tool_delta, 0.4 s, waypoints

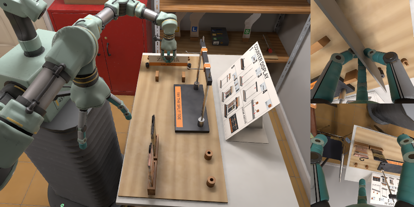R -166 511 417, 0 100 0, 33 0 95, 142, tips 0 -82 147, 71 41 147, -71 41 147. L 61 859 1149, 0 100 0, 6 0 100, 1, tips 0 12 146, 6 -4 146, -6 -4 146. Base. Camera 1730, -1 73 68, 100 2 0

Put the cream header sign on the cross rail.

R500500500500500500500 L450480366499501537499t500492496i489506493m509506494 B500500500
